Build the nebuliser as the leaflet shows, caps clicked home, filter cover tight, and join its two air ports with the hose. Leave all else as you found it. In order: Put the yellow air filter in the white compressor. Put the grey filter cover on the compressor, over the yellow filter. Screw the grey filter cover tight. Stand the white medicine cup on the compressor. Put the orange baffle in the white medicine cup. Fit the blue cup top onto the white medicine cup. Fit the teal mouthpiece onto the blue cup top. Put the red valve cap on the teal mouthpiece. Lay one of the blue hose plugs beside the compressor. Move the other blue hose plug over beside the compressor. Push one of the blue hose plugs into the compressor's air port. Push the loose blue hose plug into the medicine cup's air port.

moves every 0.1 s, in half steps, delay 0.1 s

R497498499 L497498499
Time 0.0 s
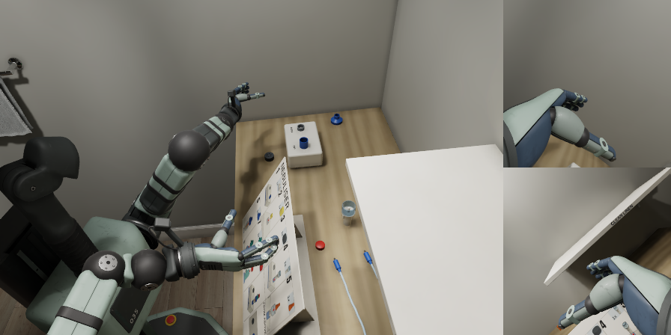C545 R481638352563502578577511437081t513490603i518589604m503590605r489590602e407629273 L480664508584504554554487417081t513510603i518411604m503411605r489410602e447628399

Lm500501500
Li498500500m500516499r500509501
Li496500500m500537488r500536496
Li496500500m501547468r502554473
Li497500500m502535463r502544457
Lr502520462
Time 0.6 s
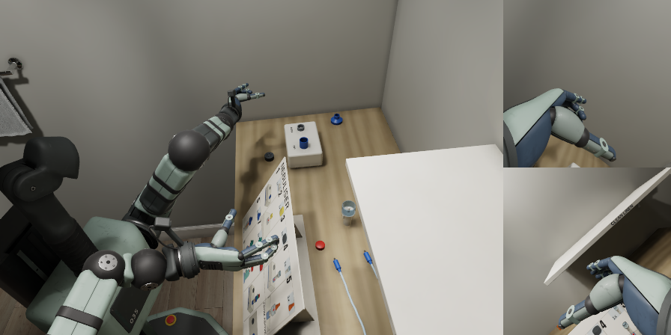C545 R481638352563503578577511437081t513490603i518589604m503590605r489590602e407629273 L480664508584504554554487417062t513510603i514411604m504460577r491464578e447628399

R496500498
Lm500501494r500501494
Lm500500496r500500496
R497496499 L496494498r500499497
R497486499e502490499 L496486498e502490499
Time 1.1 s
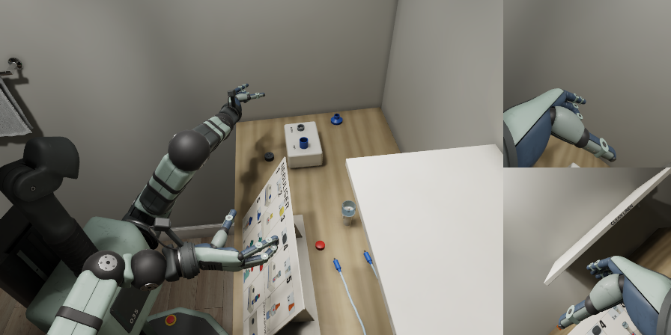C545 R481638352563503578577511437081t513490603i518589604m503590605r489590602e407629273 L480664508584504554554487417061t513511603i513411604m505464563r491467556e446628399

R497474499e502476499 L497474499e502478499
R496464498e502464499 L497464499e504466500
R496454498e502458499 L497454499e500458500
R496444498e499454498 L496444498e496452498
R496444498e497456499 L496442498e495452496
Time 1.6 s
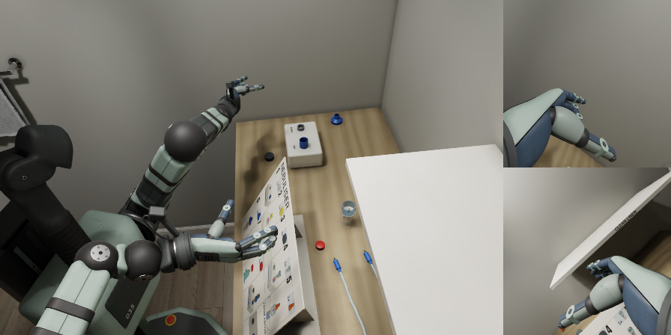C545 R481629352563503578577511437081t513490603i518589604m503590605r489590602e406623273 L480656508584504554554487417061t513511603i513411604m505464563r491466556e446621399

R496450498e500456500 L497448499e499456498
R497456499e502458499 L499454498e502458499
R499462498e503460501 L499460498e504460500
R497458499e502458499 L499458498e502458499
R497456499e502458499 L497456499e500458500
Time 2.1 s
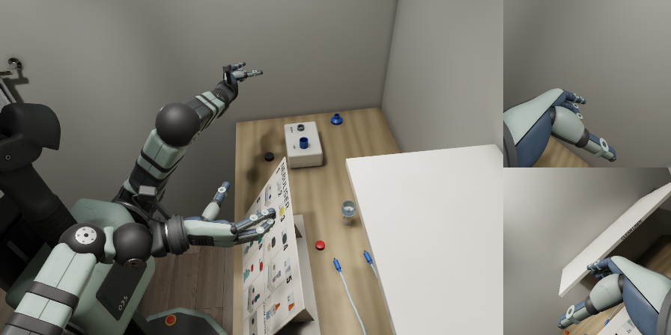C545 R481616352563503578577511437081t513490603i518589604m503590605r489590602e406609273 L480642508584504554554487417061t513511603i513411604m505464563r491466556e445607398

R496456498e502460499 L495456499e502460499
R496456498e502458499 L495456499e502460499
R496458498e502458499 L496456498e502458499
R497458499e503458501 L499456498e503458501
R497456499e503458501 L497456499e502458499
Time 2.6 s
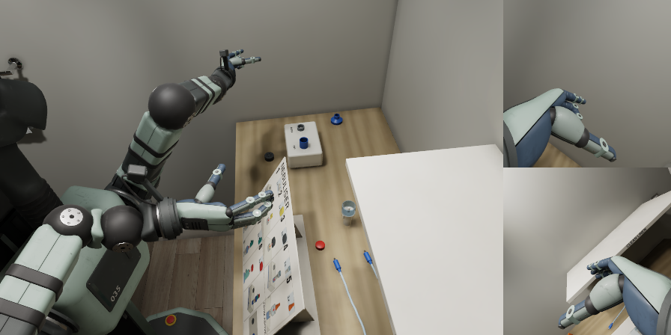C545 R481606352563503578577511437081t513490603i518589604m503590605r489590602e406600273 L480632508584504554554487417061t513511603i513411604m505464563r491466556e445598399

R497454499e502458499 L497454499e502458499
R496458498e502458499 L496456498e502458499
R495456499e502458499 L496454498e502458499
R496458498e502458499 L496456498e504460500
R497464499e504458500 L497464499e508462502
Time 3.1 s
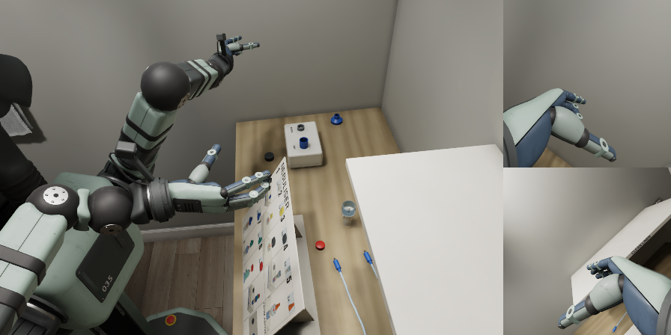C545 R481595352563502578577511437081t513490603i518589604m503590605r489590602e406588273 L480621508584504554554487417061t513511603i513411604m505464563r491466556e445587399

R497476499e504468500 L497476499e509472504
hold
hold
R496498498
hold
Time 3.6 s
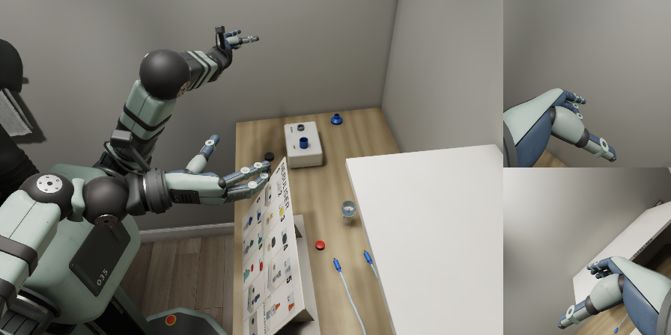C545 R481591352563503578577511437081t513490603i518589604m503590605r489590602e407582273 L480617508584504554554487417061t513511603i513411604m505464563r491466556e447581399

hold
hold
B499506496
B497516489
B495529481
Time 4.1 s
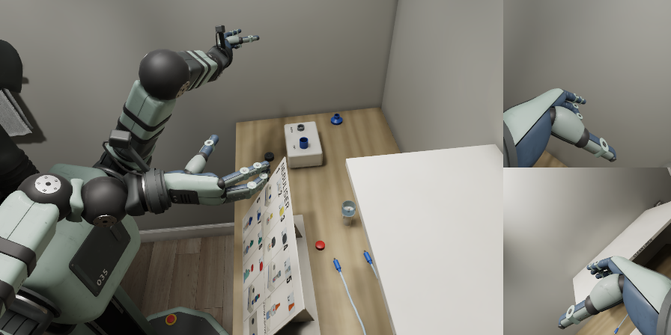C545 R481591351564502577576511436081t513490603i518589604m503590605r489590602e406582275 L482616508585503552552488416061t513511603i513411604m505464563r491466556e447581401

B493540474
B492549469
B491555465
B490558462
B490558462
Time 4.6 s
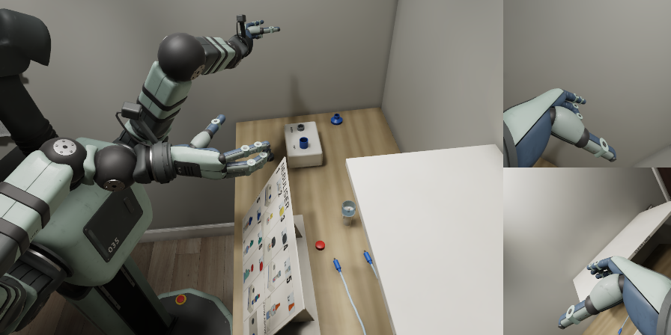C545 R483591366572503569568511428081t513490603i518589604m503590605r489590602e399582298 L502617521590504542543487410061t513511603i513411604m505464563r491466556e455581417

B492553465
B493547469
B494538475
B495527483
B497514491
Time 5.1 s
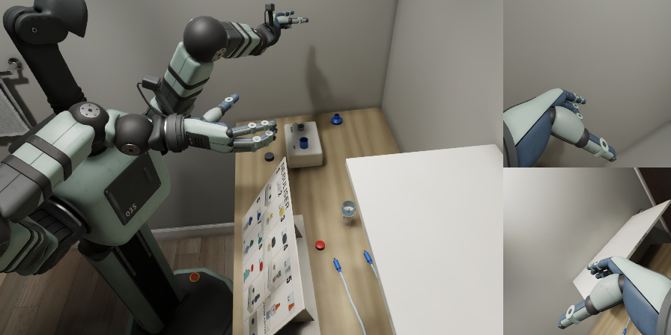C545 R487591378579503561560511421081t513490603i518589604m503590605r489590602e396582317 L521617530594504533533487407061t513511603i513411604m505464563r491466556e463581431

hold
hold
hold
hold
hold
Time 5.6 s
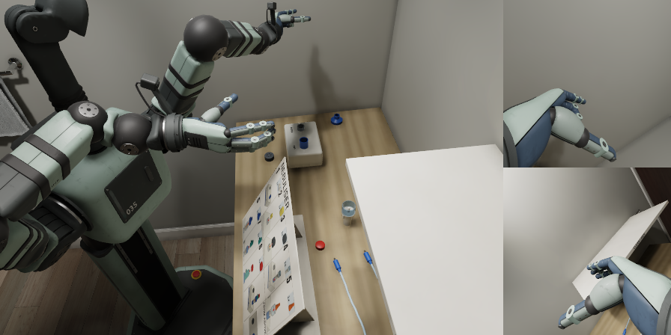C545 R486591377579502561560511421081t513490603i518589604m503590605r489590602e396582319 L521616529595503532533487406061t513511603i513411604m505464563r491466556e464581431

hold
hold
hold
L499498493501502501500
L514514483505512511500t500496501i500503501
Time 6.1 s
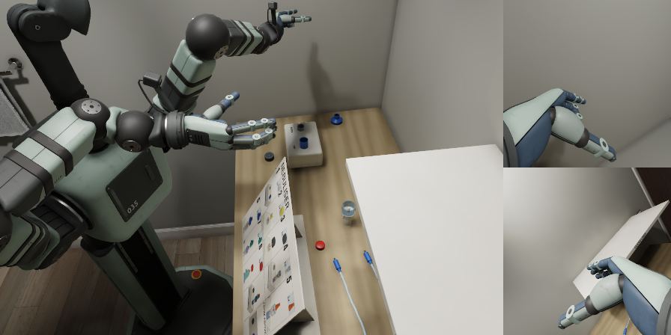C545 R486591378579502561560511421081t513490603i518589604m503590605r489590602e396582319 L522617530595504532532488406061t513511603i513411604m505464563r491466556e464581432

L533532474511524523500t500493501i500507501
L549546464514534531500t500490501i500509501
L556554457515540536500t500490500i500510500
L557566453516542537500t500489500i500510500
L557576453516540537500t500489500i500510500e535520527
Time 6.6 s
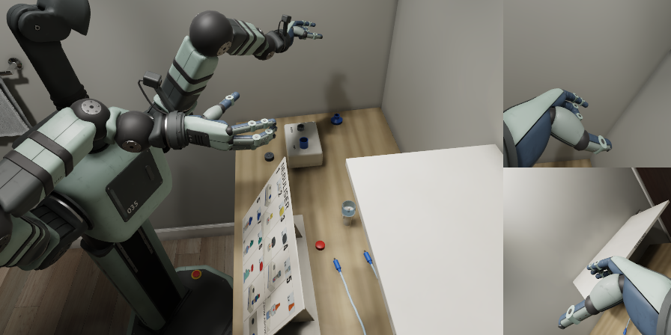C545 R487591378579503561560511421081t513490603i518589604m503590605r489590602e396582319 L535630519596528506505505400040t513497604i513425605m505464563r491466556e467581437

L559586454516540537500t500494500i500506500e545530526
L559594454516540537500t500495500i500505500e549538528
L557598456515538536500t500488499i500512499m500500498r500500499e550544526
L553596457515538533500t500501500i500501500m500500499e551550521
L552598458515536533500t500501500i500499500
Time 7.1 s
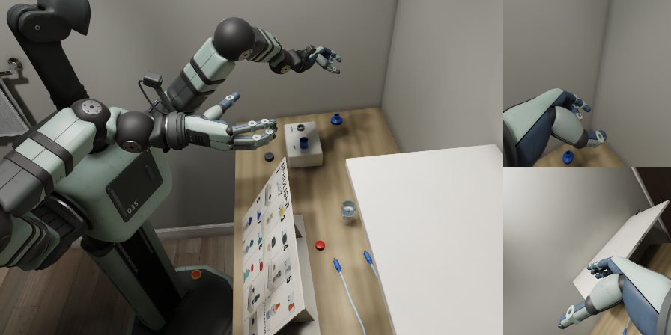C545 R487591378579503561560511421081t513490603i518589604m503590605r489590602e396582319 L550656507579558481467514407022t513485604i513437605m505463562r491466555e479591444

L552598458515536533500m500500501
L552602458514534531500r500500501
L552604458514534531500
L547604463514530529500e544580508
L544608465512528527500e541586508
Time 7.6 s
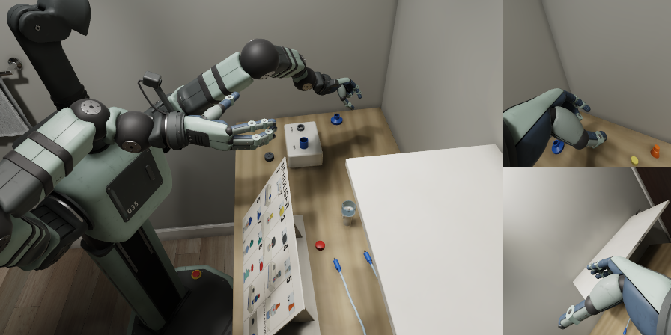C545 R487591378579503561560511421081t513490603i518589604m503590605r489590602e396582319 L562681497554578470439512422028t513489604i513433605m505464563r491466556e489604447

L542608465511528526500e535590511
L540608467509528524500
L537602470510524521500
L534594472510520519500
L526574475507514513500
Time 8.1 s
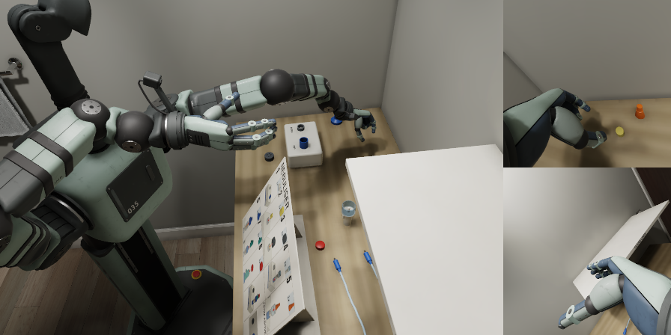C545 R487591378579503561560511421081t513490603i518589604m503590605r489590602e395582319 L573710488528591468421503439028t513489604i513433605m505463563r491466556e497627450

L516552482504510507500
L506526489
hold
hold
hold
